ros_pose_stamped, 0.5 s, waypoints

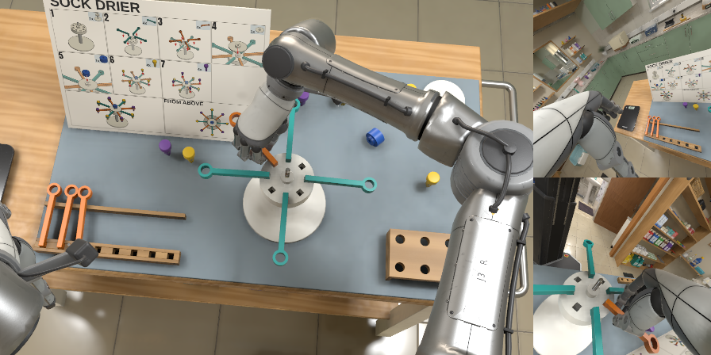R 585 -437 169, 2 2 -100, -11 99 1, 5, tips 17 39 134, 25 61 135, 6 59 135, -11 57 132. L 559 -49 483, 0 0 -100, -100 0 0, 104, tips 9 10 133, 25 -112 135, 6 -113 135, -11 -113 131. Base. Camera 258 -165 1165, 27 -23 -94, -64 -77 1
right_pose: {position: {x: 0.5853, y: -0.4366, z: 0.1694}, orientation: {x: -0.057, y: 0.998, z: 0.008, w: 0.011}}
right_gripper: {position: 0.0050}
right_thumb: {thumb_x: 0.0166, thumb_y: 0.0387, thumb_z: 0.1345}
right_index: {index_x: 0.0250, index_y: 0.0610, index_z: 0.1354}
right_middle: {middle_x: 0.0059, middle_y: 0.0589, middle_z: 0.1350}
right_ring: {ring_x: -0.0112, ring_y: 0.0571, ring_z: 0.1317}
left_pose: {position: {x: 0.5589, y: -0.0495, z: 0.4829}, orientation: {x: -0.707, y: 0.707, z: 0.001, w: 0.000}}
left_gripper: {position: 0.1037}
left_thumb: {thumb_x: 0.0088, thumb_y: 0.0099, thumb_z: 0.1331}
left_index: {index_x: 0.0249, index_y: -0.1125, index_z: 0.1348}
left_middle: {middle_x: 0.0065, middle_y: -0.1126, middle_z: 0.1353}
left_ring: {ring_x: -0.0114, ring_y: -0.1132, ring_z: 0.1313}
base: {forward: 0.0000, left: 0.0000, turn_left: 0.000}

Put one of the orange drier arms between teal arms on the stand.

right_pose: {position: {x: 0.5853, y: -0.4365, z: 0.1692}, orientation: {x: -0.057, y: 0.998, z: 0.008, w: 0.011}}
right_gripper: {position: 0.0086}
right_thumb: {thumb_x: 0.0162, thumb_y: 0.0368, thumb_z: 0.1338}
right_index: {index_x: 0.0251, index_y: 0.0632, index_z: 0.1355}
right_middle: {middle_x: 0.0059, middle_y: 0.0612, middle_z: 0.1354}
right_ring: {ring_x: -0.0112, ring_y: 0.0602, ring_z: 0.1319}
left_pose: {position: {x: 0.5588, y: -0.0494, z: 0.4829}, orientation: {x: -0.707, y: 0.707, z: 0.001, w: 0.000}}
base: {forward: -0.0001, left: -0.0001, turn_left: 0.000}
